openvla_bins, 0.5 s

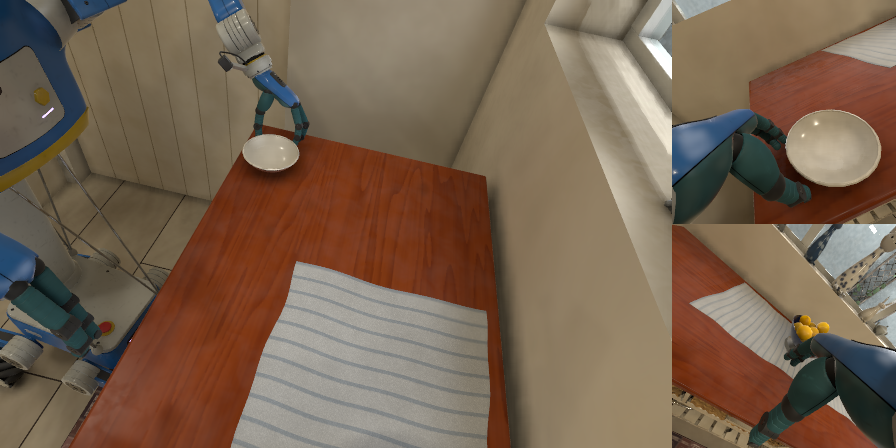R -285 84 381, -13 66 74, 94 31 -11, 96, tips 15 -12 123, 21 106 124, 4 106 125. L -131 -197 919, -17 87 46, -98 -18 -3, 67, tips 15 -5 125, 21 -88 126, 4 -88 125. Base. Camera 591, 13 -66 -74

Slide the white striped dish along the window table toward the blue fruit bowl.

128 128 128 128 128 128 255 128 128 128 128 128 128 128 128 128 123 161 98 128 128 128 172 128 125 128 128 131 128 128 130 128 128 128 128
